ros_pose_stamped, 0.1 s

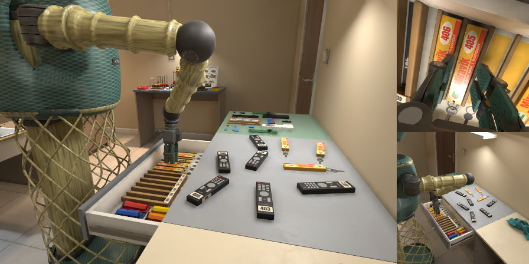R 412 26 734, -2 -14 -99, 14 98 -14, 37. Base. Camera 677 -1004 1214, -12 94 -31, 99 12 -1
pose: {position: {x: 0.4119, y: 0.0260, z: 0.7342}, orientation: {x: -0.069, y: -0.995, z: 0.071, w: 0.007}}
gripper: {position: 0.0369}
base: {forward: 0.0000, left: 0.0000, turn_left: 0.000}

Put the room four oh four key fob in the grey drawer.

pose: {position: {x: 0.4347, y: 0.0277, z: 0.7732}, orientation: {x: -0.112, y: -0.992, z: 0.065, w: 0.010}}
